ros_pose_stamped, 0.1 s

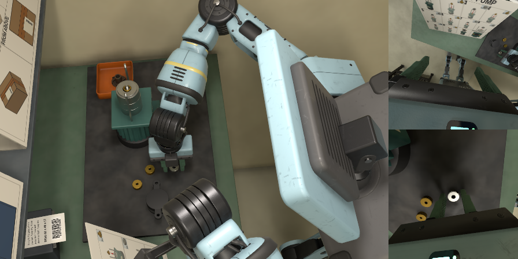R 431 -314 27, -1 0 -100, -99 16 1, 35. L 442 121 460, 0 0 -100, 0 -100 0, 110. Base. Camera 488 421 1337, -9 -54 -84, -98 22 -4
right_pose: {position: {x: 0.4307, y: -0.3145, z: 0.0267}, orientation: {x: 0.647, y: -0.763, z: -0.002, w: 0.002}}
right_gripper: {position: 0.0350}
left_pose: {position: {x: 0.4421, y: 0.1212, z: 0.4597}, orientation: {x: 1.000, y: 0.001, z: -0.001, w: 0.001}}
left_gripper: {position: 0.1100}
base: {forward: 0.0000, left: 0.0000, turn_left: 0.000}

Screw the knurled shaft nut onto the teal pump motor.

right_pose: {position: {x: 0.4307, y: -0.3144, z: 0.0271}, orientation: {x: 0.647, y: -0.762, z: -0.003, w: 0.003}}
right_gripper: {position: 0.0150}
left_pose: {position: {x: 0.4420, y: 0.1212, z: 0.4597}, orientation: {x: 1.000, y: 0.001, z: -0.001, w: 0.001}}
base: {forward: -0.0002, left: 0.0002, turn_left: 0.000}
